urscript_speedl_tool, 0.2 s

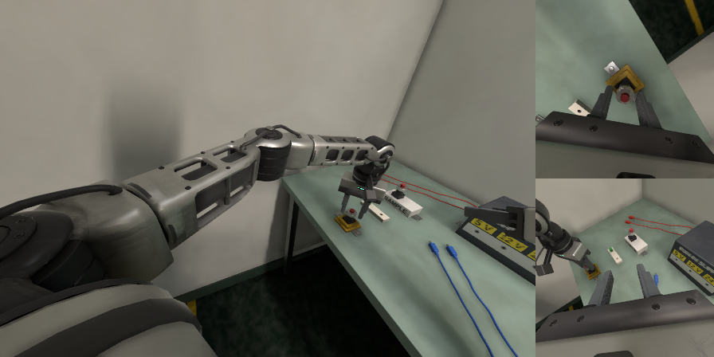R 424 253 243, 5 57 82, 100 0 -6, 42. L 265 406 399, 0 100 0, -85 0 53, 41. Base. Camera 1264, 0 58 82, 100 0 0

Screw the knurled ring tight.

speedl(in_tool([0.000, 0.000, 0.000, 0.00, 0.00, 0.00]), a=5) # right
rq_move(158) # right
speedl(in_tool([0.000, 0.000, 0.000, 0.00, 0.00, 0.00]), a=5) # left
rq_move(145) # left
set_base([0.000, 0.000, 0.00])
